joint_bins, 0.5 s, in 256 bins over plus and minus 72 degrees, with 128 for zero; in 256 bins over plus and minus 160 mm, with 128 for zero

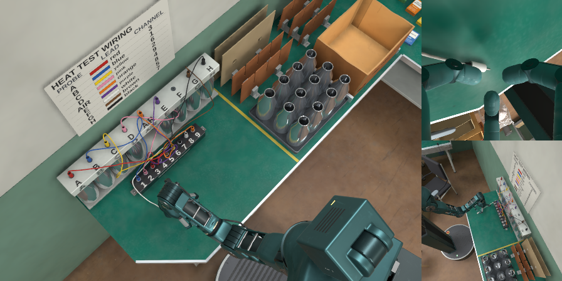R joints -2 21 96 2 -108 161, 430 -14 49, -48 -20 -86, -80 -29 52, 26, tips 0 -21 137, 19 11 137, -18 10 136. Torso joints 627. Base. Camera 204 224 1505, 21 -33 -92, -84 -54 1

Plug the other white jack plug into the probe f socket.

124 130 121 128 129 130 45 128 128 128 128 128 128 128 128 128 128 128 128 128
